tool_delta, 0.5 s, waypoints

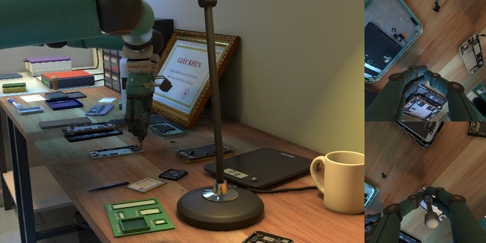R -110 329 1223, 0 100 0, -36 0 -93, 3, tips 0 -10 145, 12 9 146, -12 13 145. L -137 353 1380, -20 95 -23, -34 -29 -90, 0, tips 0 6 145, 12 -4 146, -12 -3 146. Base. Camera 391, -1 25 97, 100 2 0

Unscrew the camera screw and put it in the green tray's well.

R500500502500500500497t500517491i500492496m500480490 L500500500t500498499i500502499m500502500 B500500500
